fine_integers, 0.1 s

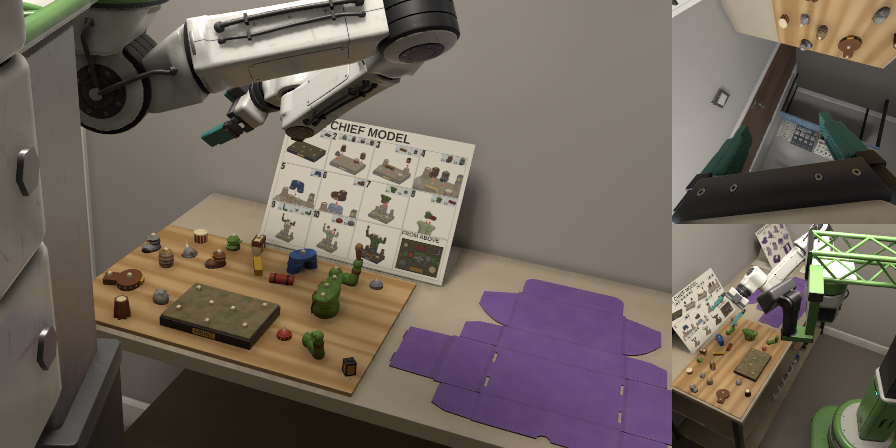R 735 -83 1197, 56 63 -54, -81 29 -51, 94. Base. Camera -626 -253 1651, 90 -3 -43, 0 -100 7
73474,-8266,119672,-14536,15680,1168,9400,0,0,0

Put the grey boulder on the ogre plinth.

71828,-1397,121858,-16042,13035,2698,9400,11,-15,-1
